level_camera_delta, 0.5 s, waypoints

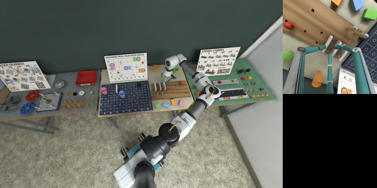R 230 923 614, -1 100 0, -99 -1 -10, 32, tips 0 -22 199, 19 12 199, -19 11 199. Base. Head -36 62. Camera 1031, 0 89 46, 100 0 0

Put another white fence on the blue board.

R509555503500500500499t500500500i500500500m500500500 B500500500 E501500
